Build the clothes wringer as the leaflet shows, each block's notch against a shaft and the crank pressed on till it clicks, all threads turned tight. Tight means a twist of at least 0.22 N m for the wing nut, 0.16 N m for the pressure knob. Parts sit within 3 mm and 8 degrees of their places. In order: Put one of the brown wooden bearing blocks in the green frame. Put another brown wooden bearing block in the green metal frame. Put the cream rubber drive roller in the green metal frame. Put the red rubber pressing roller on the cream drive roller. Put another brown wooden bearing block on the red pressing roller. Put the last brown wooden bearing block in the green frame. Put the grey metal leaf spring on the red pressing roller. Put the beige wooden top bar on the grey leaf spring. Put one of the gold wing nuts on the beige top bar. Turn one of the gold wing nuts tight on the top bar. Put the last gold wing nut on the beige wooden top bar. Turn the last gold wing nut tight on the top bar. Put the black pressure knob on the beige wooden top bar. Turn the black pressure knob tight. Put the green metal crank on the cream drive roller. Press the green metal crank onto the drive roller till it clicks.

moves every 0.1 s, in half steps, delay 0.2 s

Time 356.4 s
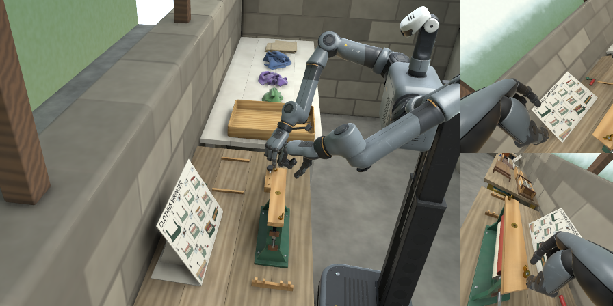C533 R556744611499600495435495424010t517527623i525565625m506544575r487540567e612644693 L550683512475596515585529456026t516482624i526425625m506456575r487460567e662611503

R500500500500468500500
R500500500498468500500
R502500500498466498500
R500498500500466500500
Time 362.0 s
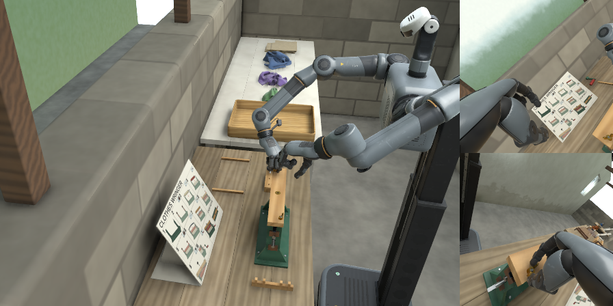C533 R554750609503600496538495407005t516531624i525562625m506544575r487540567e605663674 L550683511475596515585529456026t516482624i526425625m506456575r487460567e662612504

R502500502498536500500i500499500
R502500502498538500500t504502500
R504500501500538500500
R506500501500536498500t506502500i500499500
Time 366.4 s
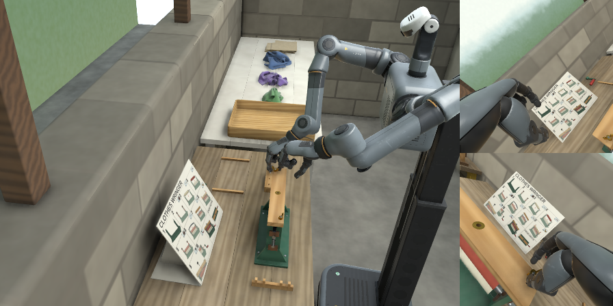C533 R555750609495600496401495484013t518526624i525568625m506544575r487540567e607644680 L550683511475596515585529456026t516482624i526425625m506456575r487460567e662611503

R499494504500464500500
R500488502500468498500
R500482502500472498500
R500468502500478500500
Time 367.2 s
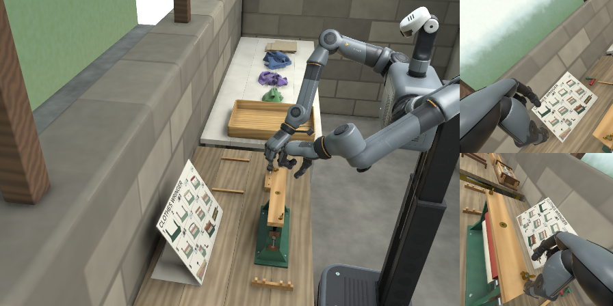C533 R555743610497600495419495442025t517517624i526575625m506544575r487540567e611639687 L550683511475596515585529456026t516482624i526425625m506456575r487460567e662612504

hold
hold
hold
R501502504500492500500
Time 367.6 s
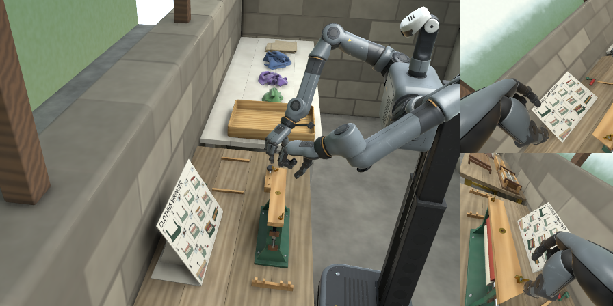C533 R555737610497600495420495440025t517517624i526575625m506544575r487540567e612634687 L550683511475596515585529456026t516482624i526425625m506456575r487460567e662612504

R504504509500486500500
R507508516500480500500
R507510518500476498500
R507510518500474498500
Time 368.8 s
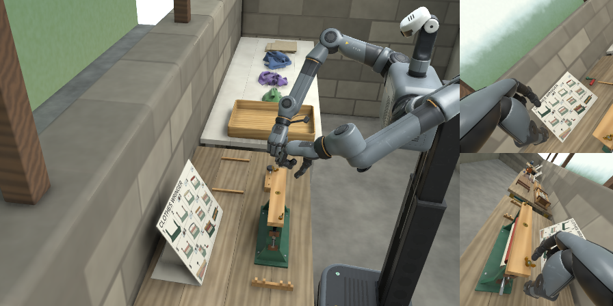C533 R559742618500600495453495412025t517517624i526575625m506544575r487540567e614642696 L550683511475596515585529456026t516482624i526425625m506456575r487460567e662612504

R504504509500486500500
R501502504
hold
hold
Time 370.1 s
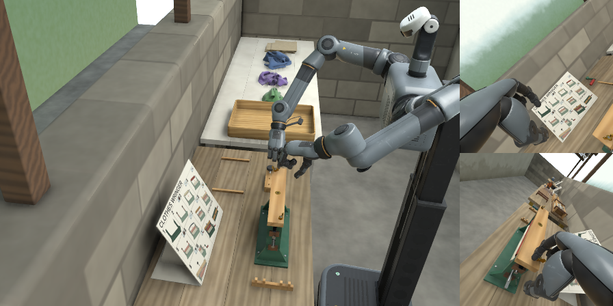C533 R559749619502600495475496403025t517517624i526575625m506544575r487540567e612649695 L550683511475596515585529456026t516482624i526425625m506456575r487460567e662612504

R496498487500492502500e495512493
R494500487500494500500i500502500
R493500486500494500500
R491500486500494500500i501505500
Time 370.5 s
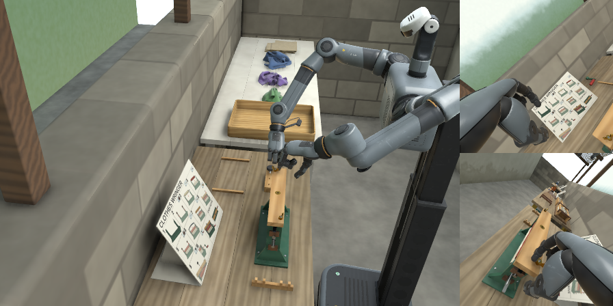C533 R558749616501600495481495402024t517517624i526572625m506544575r487540567e611651693 L550683512475596515585529456026t516482624i526425625m506456575r487460567e662612504

R489500486500494500500
R486500489500494500500i501506500
R485500491500494500500
R487498495500494500500
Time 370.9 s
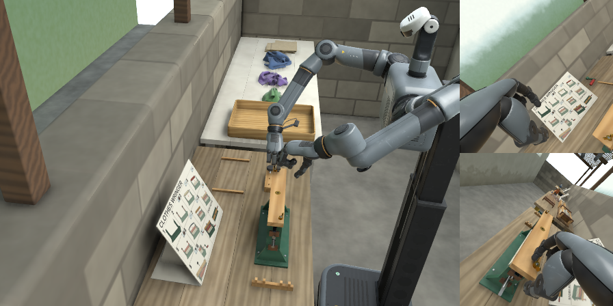C533 R557749614502600495486495401025t517517624i526574625m506544575r487540567e609652690 L550683512475596515585529456026t516482624i526425625m506456575r487460567e662612504

R490500498500496500500
hold
Ri500501500
hold
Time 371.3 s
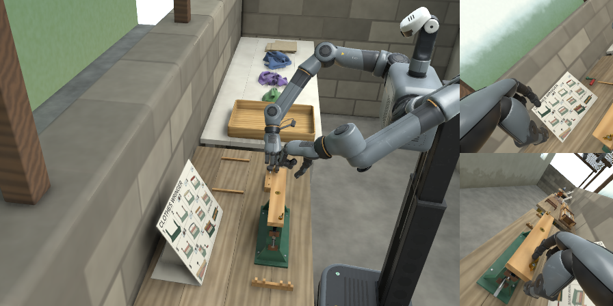C533 R555750613502600495490495401027t517517624i526577625m506544575r487540567e608654687 L550683511475596515585529456026t516482624i526425625m506456575r487460567e662612504

hold
R496500497500492500500t500506500i500496500
R497500495500484500500t500512500i499490500
R497500493500480500500t500512500i499489500
R499500494500478500500t500509500i499488500
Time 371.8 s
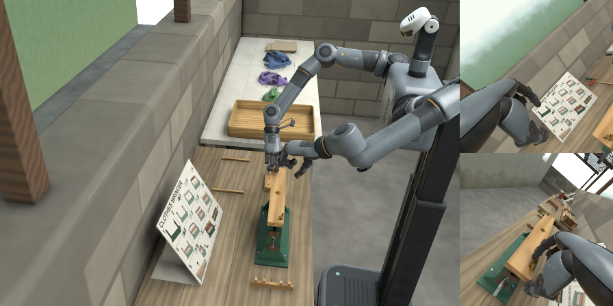C533 R554749612502600495494495400023t517520624i526575625m506544575r487540567e608654686 L550682512475596515585529456026t516482624i526425625m506456575r487460567e662612504

R499500496500478502500t500503500i500494500
R499500496500480502500t500503500i500493500
R498500498500482500500t500503499i499494499m500500499
R498502498500484500500t501511497i499487496m500500497r500500498
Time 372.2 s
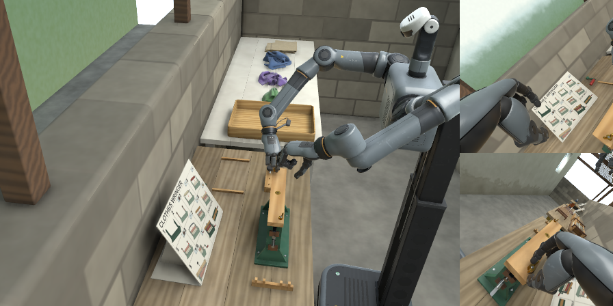C533 R554749611502600495510495401008t517530624i525566626m506544575r487540567e607657683 L550683511475596515585529456026t516482624i526425625m506456575r487460567e662612504

R499502496502484500500t500501500i500497499m500499500r500500501
R499500496502486500500t500498501m500500501r500500501
R498500500500488500500r500500501
R500500500500490500500
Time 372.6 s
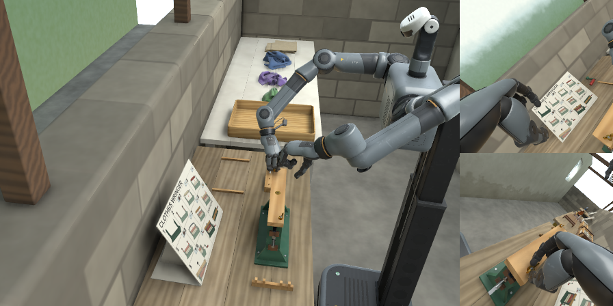C533 R554750610503600496522495403001t517535623i525561625m506543574r487540566e606659679 L550683511475596515585529456026t516482624i526425625m506456575r487460567e662612504

R500500500500494500500
hold
hold
Ri500498500
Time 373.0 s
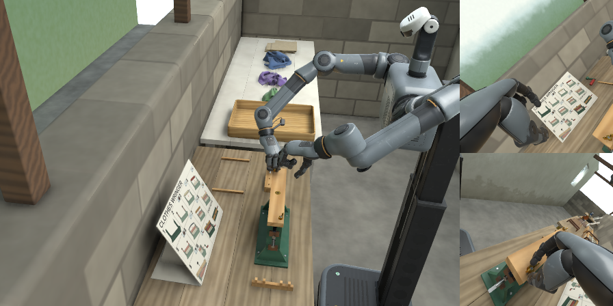C533 R554750610503600496528495404004t517532624i525562625m506544575r487540567e605660676 L550683512475596515585529456026t516482624i526425625m506456575r487460567e662612504

R500500500
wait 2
R500500500500508500500
R500502498500516500500
R502502498500526500500
R502500502500534500500
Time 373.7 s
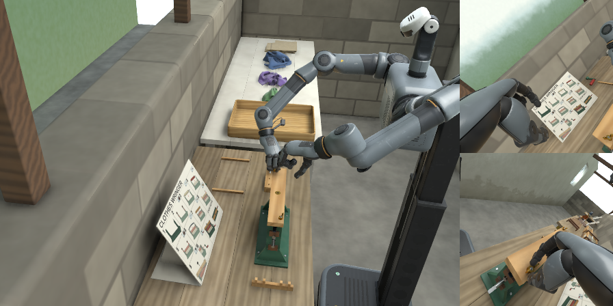C533 R554750609503600496526495403004t517532624i525561625m506544575r487540567e605660677 L550683511475596515585529456026t516482624i526425625m506456575r487460567e662612504

R500500502500536502500
R500500502500536502500
R500500502500538500500
R500500502498538500500
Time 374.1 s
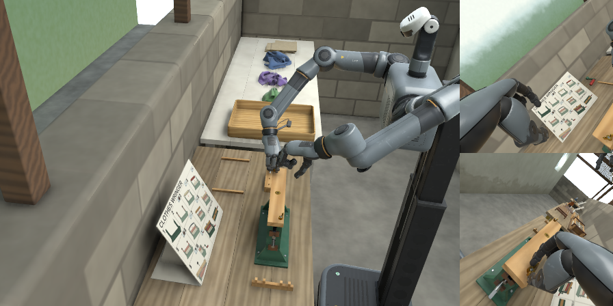C533 R554750609502600496503496400004t517532624i525561625m506544575r487540567e607656682 L550683511475596515585529456026t516482624i526425625m506456575r487460567e662612504

R500500502498536500500
R500500500500536500500
R498500500500538502500t501500499
R500500500500538502500
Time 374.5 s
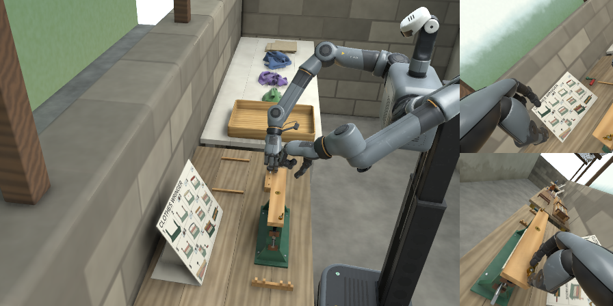C533 R554750610501600495476495403004t516531624i525561625m506544575r487540567e608653687 L550683511475596515585529456026t516482624i526425625m506456575r487460567e662612504

R500500502500538500500t502501499i500501500
R500500500500538500500
R500500500500536500500
R500498500500536500500
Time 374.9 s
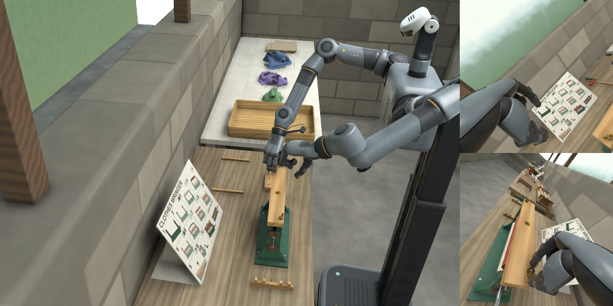C533 R555750610499600495450495414005t516531623i525560625m506544575r487540567e609650689 L550683511475596515585529456026t516482624i526425625m506456575r487460567e662612504

R500498498500538500500t503502500
R500498498500538502500
R500498498500536502500
R500498498500536500500t503503500i500501500
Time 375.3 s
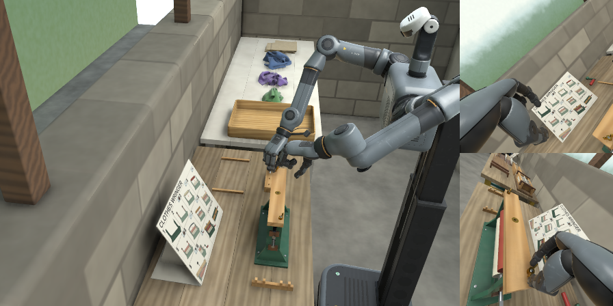C533 R555750610499600495428496431005t516530623i525561625m506544575r487540567e609646688 L550683512475596515585529456026t516482624i526425625m506456575r487460567e662612504

R500498498500538500500t504504500i500502500
R501498496500538500500
R501498496500538500500
R499498496500536500500t505504500e493490472
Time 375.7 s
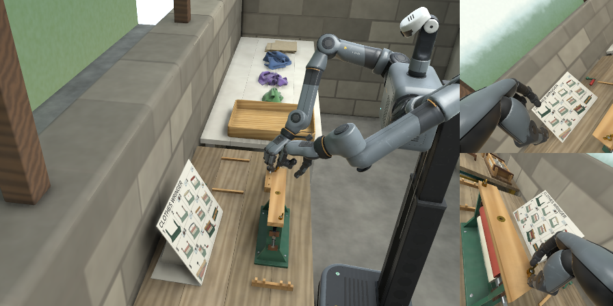C533 R555750611497600496412495454006t515530624i525561625m506544575r487540567e609644685 L550683512475596515585529456026t516482624i526425625m506456575r487460567e662612504

R499498496500526500500t506505500
R499498494500518500500
R499498494500514500500t507505499
R499498496500514500500t508505499i500501501
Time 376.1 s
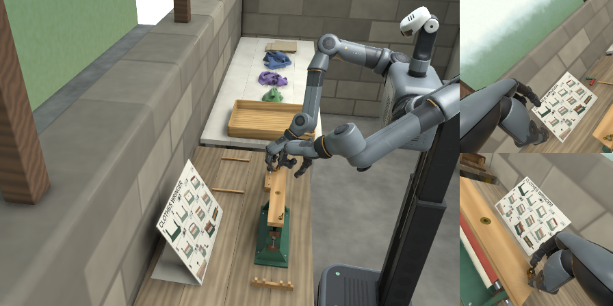C533 R555750611497600497403496476006t514530624i525561625m506544575r487540567e608643681 L550682512475596515585529456026t516482624i526425625m506456575r487460567e662611504

R499498494500512502500
R497498493500512502500t509505499
R497498493500514500500
R499498494500514500500t510506499
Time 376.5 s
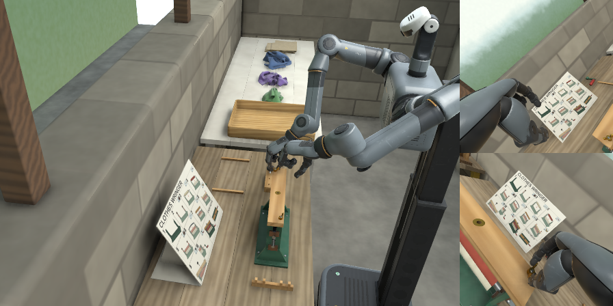C533 R555750611496600498401496486006t514531624i525562625m506544575r487540567e607643679 L550682512475596515585529456026t516482624i526425625m506456575r487460567e662612503

R499498494500514500500i500501500
R497498493500514500500i500500499e497496483
R497498493500512500500t510506499
R497498493500512500500t511507498
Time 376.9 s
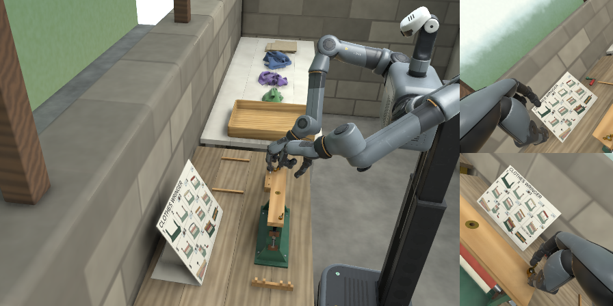C533 R555750611496600498400496495006t515531624i525562625m506544575r487540567e607644678 L550682512475596515585529456026t516482624i526425625m506456575r487460567e662612504

R498498491498514500500
R500500498500496500500i500499501
Rt512507498
R498500498
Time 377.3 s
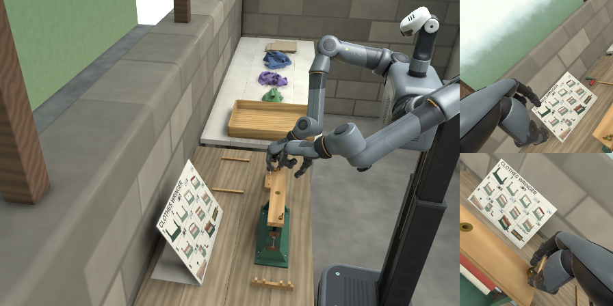C533 R556750611496600499400496504005t515531624i525562624m506544575r487540567e606643675 L550682512475596515585529456026t516482624i526425625m506456575r487460567e662612504

hold
hold
R496500497500488500500t510503499i500502499
R496500497500472500500t511496499i501508499
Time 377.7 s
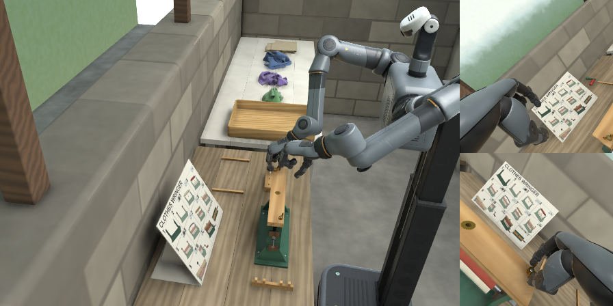C533 R556750611496600499400496499005t517531623i525562626m506544575r487540567e607643677 L550682512475596515585529456026t516482624i526425625m506456575r487460567e662612504

R496500497498464500500t510489499i501516499e506496522
R497500495498462498500t509488499i502517499
R500496492500462498500t505488500i501508500
R501494496500464500500t503492500i500500501
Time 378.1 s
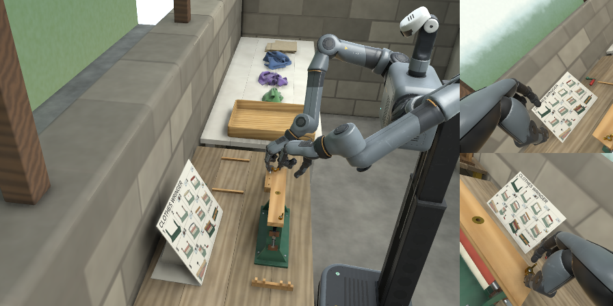C533 R555750612496600498402495479017t524525623i526573625m506544575r487540567e607643680 L550682512475596515585529456026t516482624i526425625m506456575r487460567e662612504

R500488502500468500500t493497501i500497501
R499480504500472500500t491500501
R497468504498478500500t491502501
R498460502498482500500t495502500
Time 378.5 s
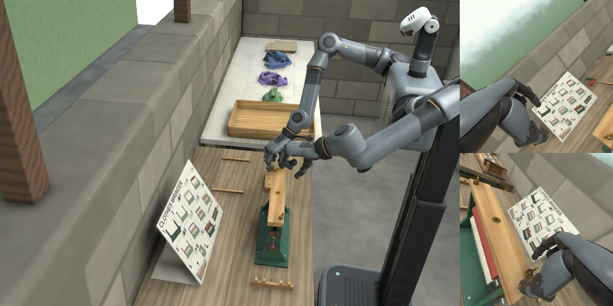C533 R555748611497600497411496454028t524515623i526576625m506544575r487540567e609643684 L550683511475596515585529456026t516482624i526425625m506456575r487460567e662612503

R498456500500488500500
R500460498500494500500
R502476498
R500492500500498500500
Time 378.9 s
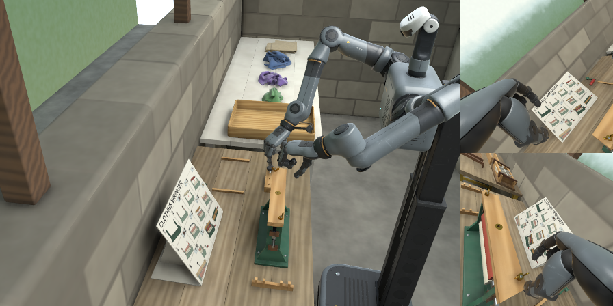C533 R554740611497600496417495444026t517517624i526576625m506544575r487540567e611637686 L550683512475596515585529456026t516482624i526425625m506456575r487460567e662612503

hold
hold
hold
Rt500497501i500504501m500500504
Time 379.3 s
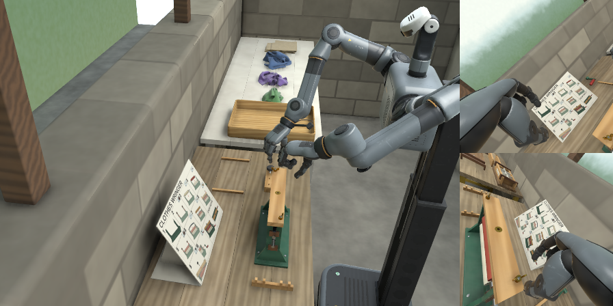C533 R554738611497600496418495443026t517517623i526576625m506544575r487540567e612634686 L550683511475596515585529456026t516482624i526425625m506456575r487460567e662612503

R502498498t500488501i501514501m500504521
Rt500478500i502523500m500525541
Rt500474498i502523498m500549543
Rt500480497m500558527
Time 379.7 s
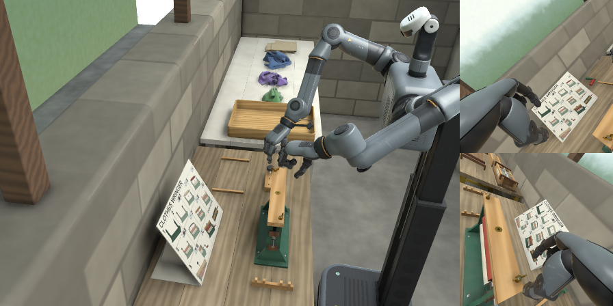C533 R554738611497600496418495443037t517511625i527584626m506545588r487540567e612634686 L550683511475596515585529456026t516482624i526425625m506456575r487460567e662612503

Ri501509498m500537509
Rm500520500
hold
hold
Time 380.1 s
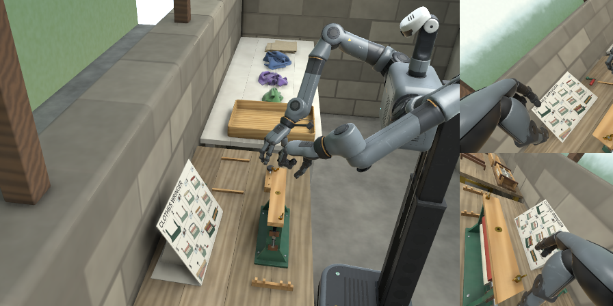C533 R554738611497600496418495444096t517488622i529605624m506602625r487540567e612634686 L550683512475596515585529456026t516482624i526425625m506456575r487460567e662612503

hold
hold
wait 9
R506490524500500498500t500506501i500499500m500498500
R513484549503498496500t500513502i499493501m500493500
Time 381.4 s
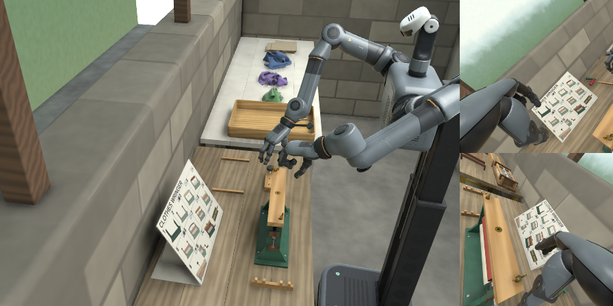C533 R554738611497600496418495444096t517487622i529605624m506607624r487540567e612634686 L550683511475596515585529456026t516482624i526425625m506456575r487460567e662612503

R519498577t500518501i499489500m500487500e529486549
R523522598502500498500t500515500i499491499m500487500
R524538607501500496500t500512500m500487500
R522546604501498496500t500507500i499494499m500488500
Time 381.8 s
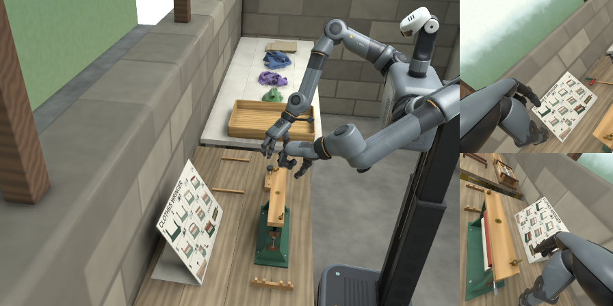C533 R557737623498600498418497443077t517502624i528594626m506597624r487540567e616631693 L550683511475596516585529456026t516482624i526425625m506456575r487460567e662612503

R519554600t500507500i499489500m500488500
R514562594502500498500t500508500i500498500m500500501
R511570588502500498500t501516499i500496500m500498500r500500498
R506576583502500498500t500501500i500497500m500497500r500500499
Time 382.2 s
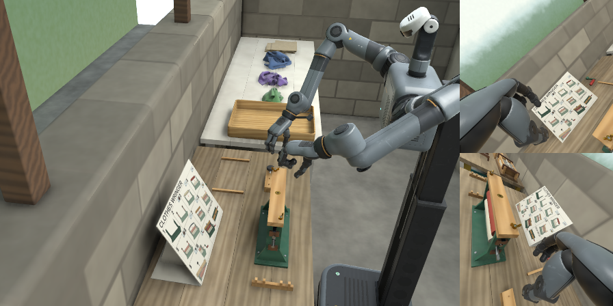C533 R561747645499600498418498442054t517512623i527584625m506582624r487540567e625639710 L550683512475596515585529456026t516482624i526425625m506456575r487460567e662612504

R503582578502500498500t500504500i499494500m500493499
R500588573500498498500t499492501i500497500m500497500r500500501
R498590571500498498500
R499586567t500495500
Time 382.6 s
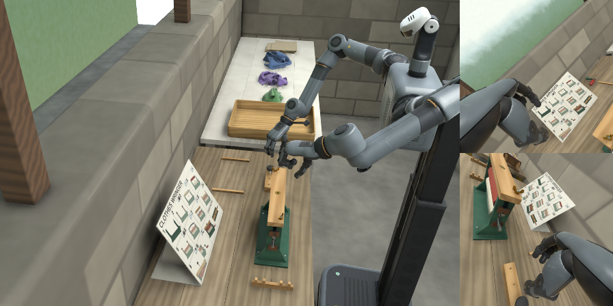C533 R562764662501600499419500442044t517519623i527580625m506579624r487540566e631654719 L550683511475596515585529456026t516482624i526425625m506456575r487460567e662612504

R500570553502500500500
R501550539
R500526520
hold
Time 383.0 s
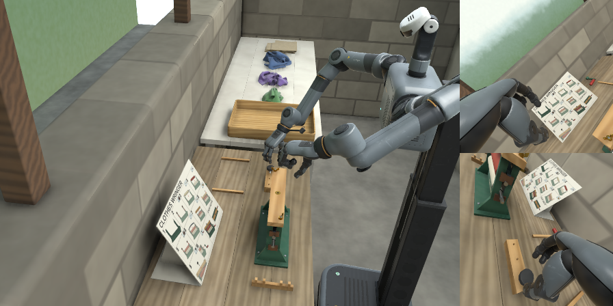C533 R561781675501600500419501441049t517514624i527580625m506579625r487540566e636671722 L550683512475596515585529456026t516482624i526425625m506456575r487460567e662612504

hold
hold
hold
hold
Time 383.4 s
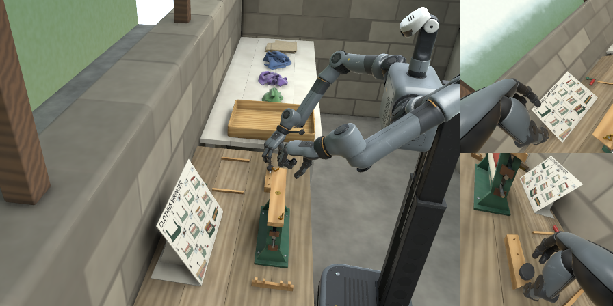C533 R561783677501600500419501441049t517514623i527580625m506579625r487540566e637675722 L550683511475596515585529456026t516482624i526425625m506456575r487460567e662612504

R498498500
hold
hold
R500500498
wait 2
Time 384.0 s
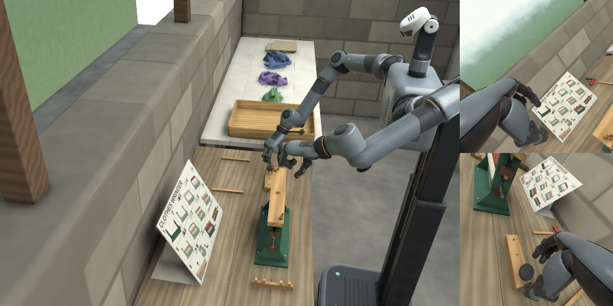C533 R561783677501600500419501441049t517514623i527580625m506579625r487540566e637674722 L550683511475596515585529456026t516482624i526425625m506456575r487460567e662612504

R494508499
R487518495498500500500
R487528493
R491534496
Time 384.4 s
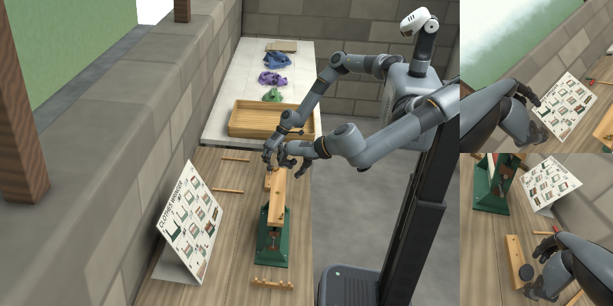C533 R560784676501600500419501441049t517514623i527580625m506579625r487540566e637675721 L550683511475596515585529456026t516482624i526425625m506456575r487460567e662612504

R496536499
R500530500
R502522500
R500514500
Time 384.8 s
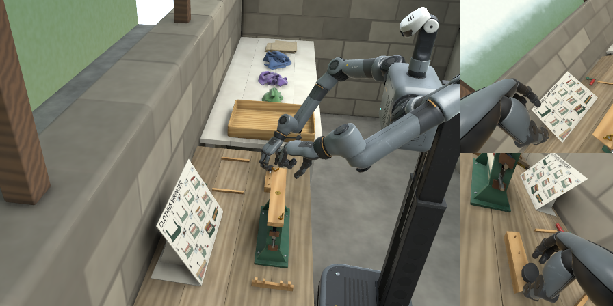C533 R558791676502600499419501441049t517514623i527580625m506579625r487540566e635682718 L550683511475596515585529456026t516482624i526425625m506456575r487460567e662612504

hold
hold
hold
Rt500506500i499494500m500494500
